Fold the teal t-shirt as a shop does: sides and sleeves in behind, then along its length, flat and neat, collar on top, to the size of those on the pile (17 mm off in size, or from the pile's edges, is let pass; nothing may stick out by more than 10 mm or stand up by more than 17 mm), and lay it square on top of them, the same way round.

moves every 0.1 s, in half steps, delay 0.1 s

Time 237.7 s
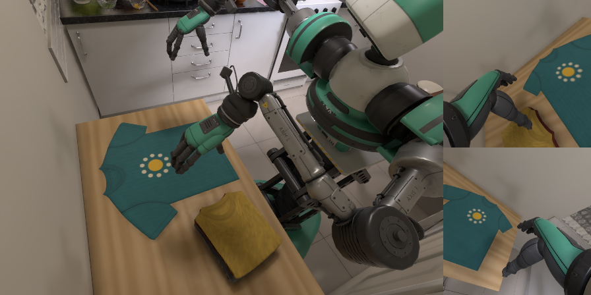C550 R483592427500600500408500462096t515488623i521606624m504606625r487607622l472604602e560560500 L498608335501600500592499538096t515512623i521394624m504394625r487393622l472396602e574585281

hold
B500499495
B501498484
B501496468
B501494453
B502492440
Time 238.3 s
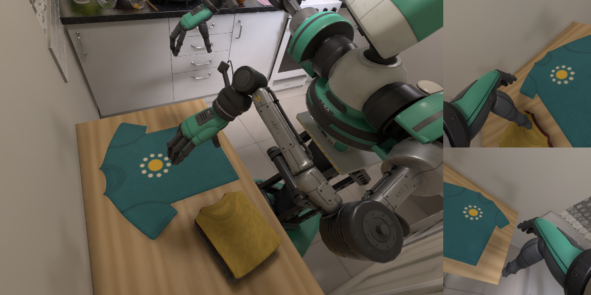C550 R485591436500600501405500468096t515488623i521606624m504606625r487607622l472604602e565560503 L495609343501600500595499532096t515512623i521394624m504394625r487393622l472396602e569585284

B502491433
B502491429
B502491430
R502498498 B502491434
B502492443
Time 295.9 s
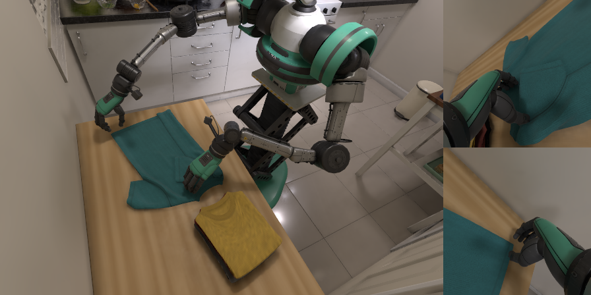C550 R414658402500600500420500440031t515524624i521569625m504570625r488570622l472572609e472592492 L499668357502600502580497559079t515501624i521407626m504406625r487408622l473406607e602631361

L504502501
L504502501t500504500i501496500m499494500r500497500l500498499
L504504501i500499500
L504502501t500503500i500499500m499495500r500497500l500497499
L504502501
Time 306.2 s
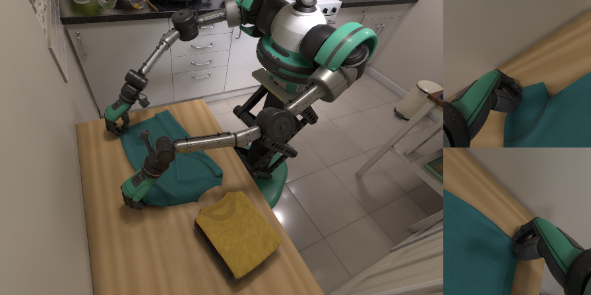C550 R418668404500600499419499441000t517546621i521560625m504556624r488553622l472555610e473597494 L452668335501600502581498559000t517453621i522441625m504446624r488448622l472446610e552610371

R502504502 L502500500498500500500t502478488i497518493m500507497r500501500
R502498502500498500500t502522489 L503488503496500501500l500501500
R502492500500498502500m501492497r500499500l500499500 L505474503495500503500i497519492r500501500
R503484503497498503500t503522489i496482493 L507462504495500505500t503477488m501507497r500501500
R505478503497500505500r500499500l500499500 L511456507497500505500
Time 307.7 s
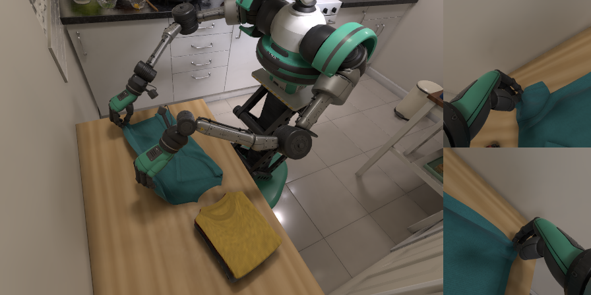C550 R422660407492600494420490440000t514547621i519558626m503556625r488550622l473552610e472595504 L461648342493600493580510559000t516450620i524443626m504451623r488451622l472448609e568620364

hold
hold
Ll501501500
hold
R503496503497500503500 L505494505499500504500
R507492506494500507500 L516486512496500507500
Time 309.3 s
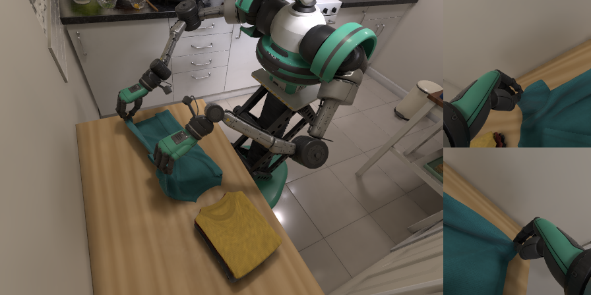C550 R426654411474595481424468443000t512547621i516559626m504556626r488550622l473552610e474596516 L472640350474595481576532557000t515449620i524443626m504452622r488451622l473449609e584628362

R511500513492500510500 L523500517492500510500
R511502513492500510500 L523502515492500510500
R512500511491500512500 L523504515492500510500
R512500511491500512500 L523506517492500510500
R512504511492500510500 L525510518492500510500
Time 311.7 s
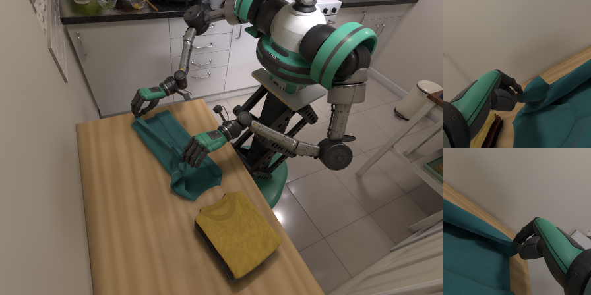C550 R434658419451579463437438453000t512547621i517559626m504556626r488550622l473551610e482605529 L489648362450579464563562548000t515449620i524443626m504452622r488451622l473449609e612636369

L510498510498500502500
R503502503498500502500 L514500511498500502500
R503502503497500503500 L514500511498500502500
L513500513498500502500
R502502500 L513502513498500502500
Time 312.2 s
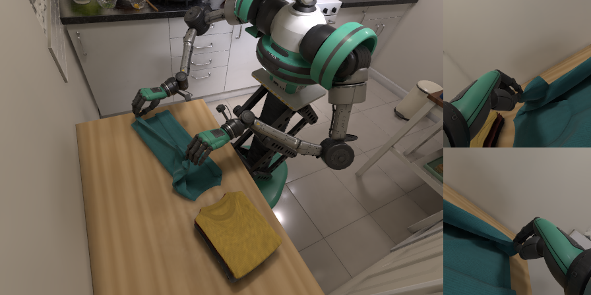C550 R434658419449577462438436454000t512547621i517559626m504556626r488550622l473551610e482605529 L492648365449578462562563546000t515449620i524443626m504452622r488451622l473449609e614636370

R502504502498500502500 L512502511
R503504503 L511504513
R502502502 L511506513500500502500
R502502502 L512508511
R502504502 L512510511
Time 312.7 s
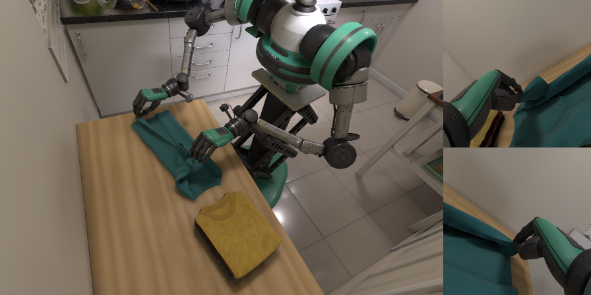C550 R435659420448576461438435455000t512547621i517559626m504556626r488550622l473551610e483606529 L495649368448576461561564546000t515449620i524443626m504452622r488451622l473449609e617637372

R502504500 L510510510
R502504500 L510510510
R502504502 L510512510e507498497
R503504503 L510514510e507498497
L508512508e508500502
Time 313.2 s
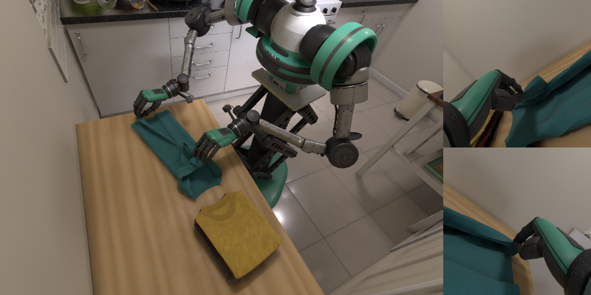C550 R435660420448576462438436455000t512547621i517559626m504556626r488550622l473551610e483606529 L498652371448576461561565546000t515449620i524443626m504452622r488451622l473449609e620637373

L505508505e505500503
R500500500 Le502500500
L500500500
hold
hold
R498494500502500498500 L495488497501500496500
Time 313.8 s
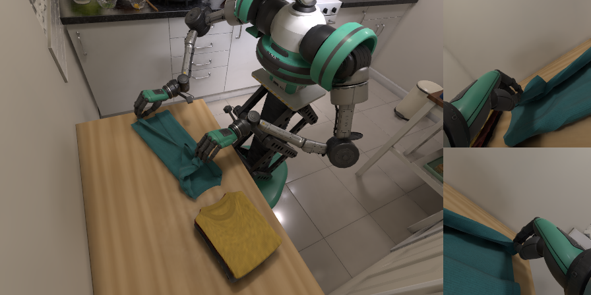C550 R436660420448576462438436455000t512547621i517559626m504556626r488550622l473551610e483607529 L499654371448576461561564546000t515449620i524443626m504452622r488451622l473449609e621637373

R497490497503500497500 L489476493503502495500
R495488495503500497500 L488468491505502495500
R495488495503500497500 L488470491505500495500
R495486495503500495500 L486470491504500493500
R495488495503500495500 L486472491504500493500
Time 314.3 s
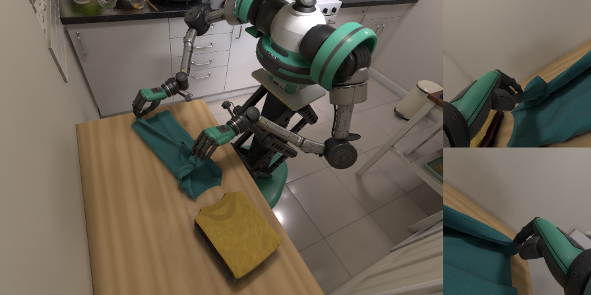C550 R435658419450579463437438453000t512547621i517559626m504556626r488550622l473551610e482605529 L496649370451580464564561547000t515449620i524443626m504452622r488451622l473449609e617637371

R495488495505500497500 L486472491505500495500
R495488495505500497500 L486472491505500495500
R495488495503500495500 L484474488503500495500
R495490495503500495500e491486496 L482474488504500493500
R495488497503500495500 L482476488506500493500
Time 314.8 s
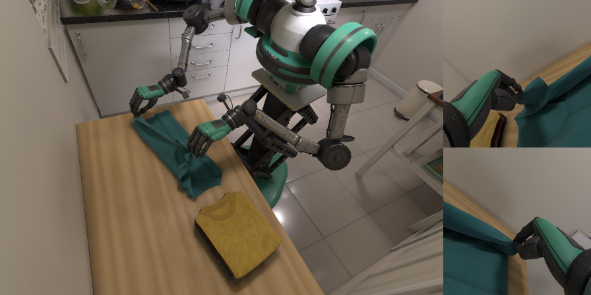C550 R433656418454582466434443451000t512547621i517559626m504556626r488550622l473551610e481603528 L492642367456584467568555549000t515449620i524443626m504452622r488451622l473449609e610636369

R493490496503500495500 L482476488506500493500
R493490494505500495500 L480476487506500493500
R493490494 L480478487506500493500
R493490494503500497500 L481480485506500493500
R492490492503500495500 L479480485506500493500
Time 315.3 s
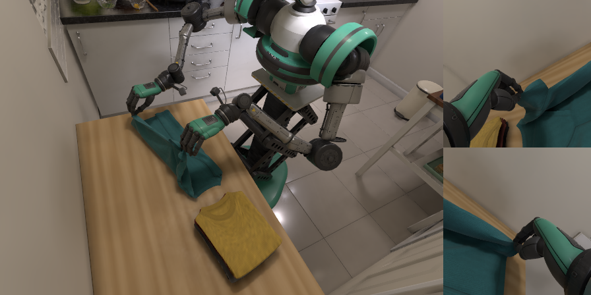C550 R432653417457585469432448449000t512547621i517559626m504556626r488550622l473551610e479601526 L487636364462588471571548552000t515449620i524443626m504452622r488451622l473449609e601635367

R492490492503500495500 L479480485506500493500
R492492492503500495500 L477480485506500493500
R491490494503500495500 L477482485506498493500e463484490
R491490494505500495500 L477482485506498493500
R491490494505500495500 L477482485506500493500
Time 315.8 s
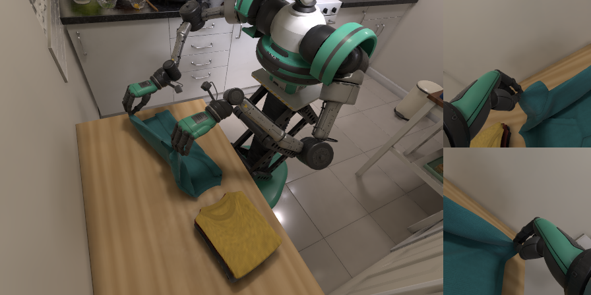C550 R429651415462588472429453448000t512547621i517559626m504556626r488550622l473551610e477599524 L481631360468592476574540554000t515449620i524443626m504452622r488451622l473449609e591632365

R493492494 L478482487506500493500
R495494495500500498500 L488490491503500495500
R498498498
hold
hold
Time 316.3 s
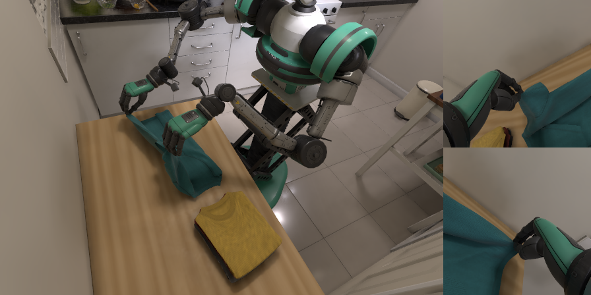C550 R428649414464590474428456447000t512547621i517559626m504556626r488550622l473551610e476597523 L477628358473594479576534556000t515449620i524443626m504452622r488451622l473449609e584629364

L500498500
hold
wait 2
R496504499 L495508495
R493508496 L490516490
R491512494 L487518487502500498500
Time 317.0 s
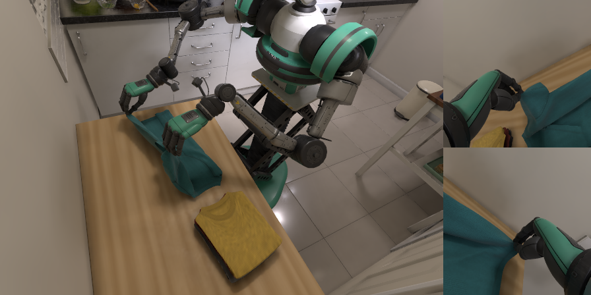C550 R428650414464590474428456447000t512547621i517559626m504556626r488550622l473551610e476598522 L477629357473594479576534556000t515449620i524443626m504452622r488451622l473449609e584629364

R489510493500498502500 L488518489
R491510496 L490516490
R495508497498500502500 L494516492500500502500
R498508498498500502500 L497514495
R498506500497500503500 L500514498497500503500
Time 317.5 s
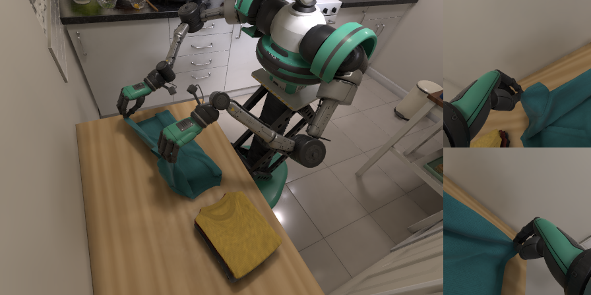C550 R425653412464589473429455447000t512547621i517559626m504556626r488550622l473551610e476599521 L474634354473594480576533556000t515449620i524443626m504452622r488451622l473449609e583630365

R500506502 L504512501497500503500
R503506505497500503500 L509510506497500505500
R507504506497500503500 L514508509497500505500
R508502508497500503500 L516508512495500505500
R508500508497500503500 L520510513494500507500
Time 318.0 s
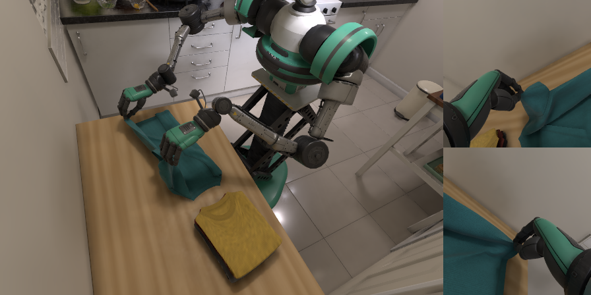C550 R426655413461588471430452448000t512547621i517559626m504556626r488550622l473551610e477601521 L475637355470593478575537555000t515449620i524443626m504452622r488451622l473449609e588632366

R510502508497500503500 L521510515494500507500
R512504509497500505500 L523510515494500507500
R512502511497500505500 L523510515494500507500
R510502510497500503500 L523514515494500507500
R510504508497500503500 L521514517494500507500
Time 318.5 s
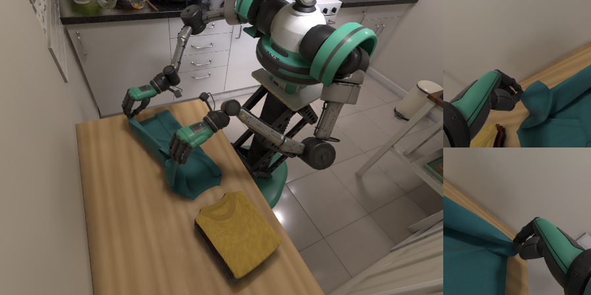C550 R428655415458585469432447449000t512547621i517559626m504556626r488550622l473551610e479602524 L481639359464589473572545553000t515449620i524443626m504452622r488451622l473449609e596635367

R511506507497500505500e503500507 L521516517494500507500
R510506508497500505500 L521518515494500507500e532504503
R510506508497500503500 L522520513496500507500
R510506508497500503500 L519520515496500507500
R508506508497500503500 L517520514495500505500
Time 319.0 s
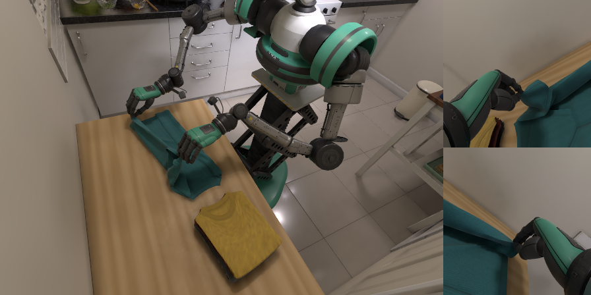C550 R431657417455583466434443450000t512547621i517559626m504556626r488550622l473551610e480603527 L486644362458585469569552551000t515449620i524443626m504452622r488451622l473449609e604636369

R508506508497500503500 L515520514495500505500
R507508506497500503500 L516520512497498505500
R507506506 L516522510497500503500
R507506506500500502500 L514520509497500503500
R507506506500500502500 L512520509497500503500
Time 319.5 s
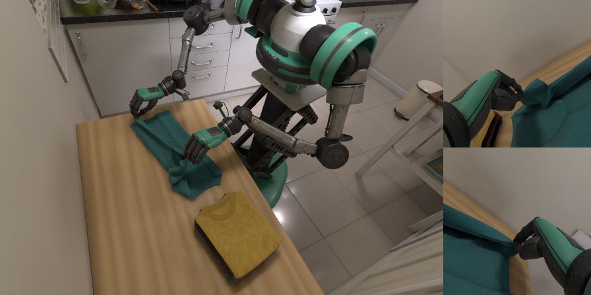C550 R433658419452580464436440452000t512547621i517559626m504556626r488550622l473551610e482604528 L491649366454582466566557549000t515449620i524443626m504452622r488451622l473449609e611638372

R505508505498500502500 L512520511497500503500
R503506505 L510518508
R503508503 L511518507498500502500
R505508503500500502500 L509518506
R505506503 L509520506500500502500
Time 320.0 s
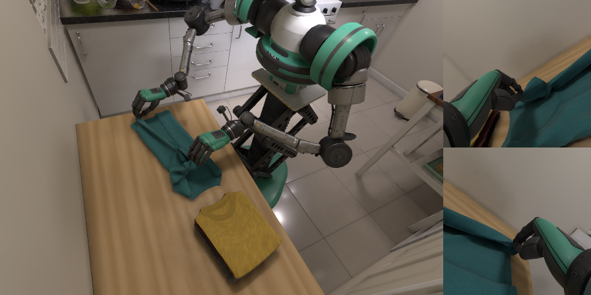C550 R434660420451579463437439452000t512547621i517559626m504556626r488550622l473551610e482605529 L493654368452580464564560548000t515449620i524443626m504452622r488451622l473449609e616639374

R503506503 L507518506
R503506503 L507518506500500502500
R503506503 L507516506
R503506503 L507516504e506498499
R502506502 L505516503498500502500
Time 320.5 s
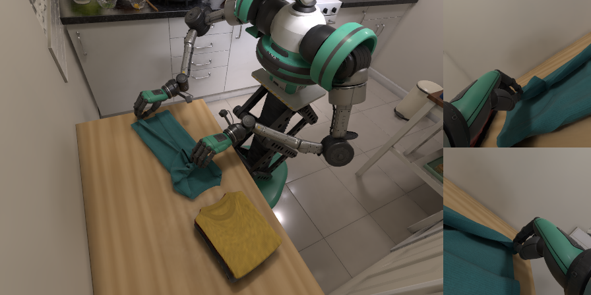C550 R435662420451579463437439452000t512547621i517559626m504556626r488550622l473551610e483606529 L495659369451579464563561547000t515449620i524443626m504452622r488451622l473449609e618639376

R502504500 L503510503
L502504502500500500500
hold
hold
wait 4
R497492497500502498500 L493484494502500498500
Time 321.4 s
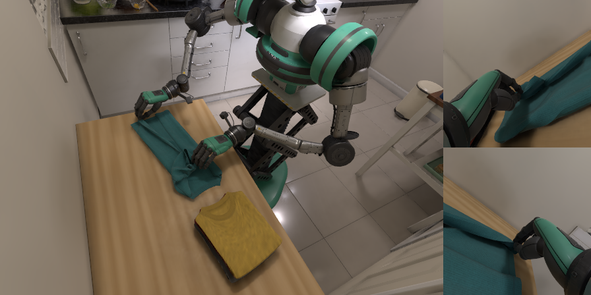C550 R436663421451579463437439452000t512547621i517559626m504556626r488550622l473551610e483607529 L496662370450579463563562547000t515449620i524443626m504452622r488451622l473449609e619639376

R491486494503502497500 L486468489503500497500
R490482492503500495500 L483462486503500495500
R490484490504500493500 L481462483505500495500
R490484492505500495500 L479464483505500495500
R490486492505500495500 L479466483504500493500
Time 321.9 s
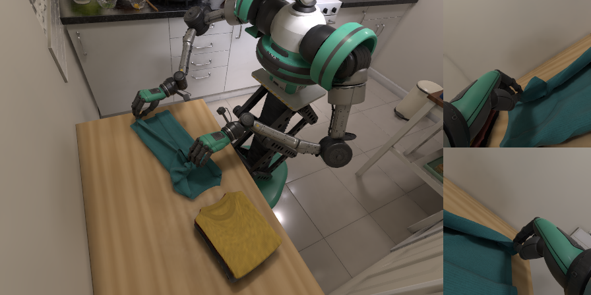C550 R434660419454582465434442452000t512547621i517559626m504556626r488550622l473551610e482605528 L493655367453581465565558549000t515449620i524443626m504452622r488451622l473449609e615639374

R488486489503500495500 L477466483504500493500
R488486489503500495500 L476468480505500495500
R488488489506500493500 L474472478505500495500e463490482
R488490489506500493500 L471474475506500493500e459488481
R487490487506500493500 L469476475506500493500e456488484
